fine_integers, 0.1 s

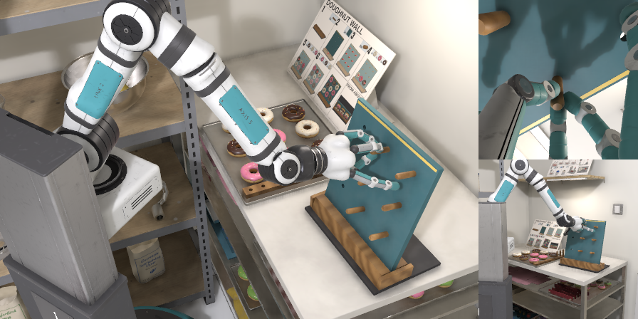R 408 -533 302, 84 -50 -23, 20 -13 97, 7, tips 0 -11 146, 89 -29 145, 6 9 146, -7 10 146, -90 -29 145. Base. Camera -563 -835 1146, 62 43 -66, 54 -84 -3
40833,-53343,30211,16279,9190,7351,703,0,-1091,14551,8887,-2880,14538,627,908,14589,-744,1017,14588,-8985,-2924,14454,0,0,0

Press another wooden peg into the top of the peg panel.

41088,-53454,30198,16274,9210,7354,1937,0,1901,12168,8962,-2923,14465,-1048,-1469,12421,965,-1363,12408,-8991,-2937,14446,-2,3,-1
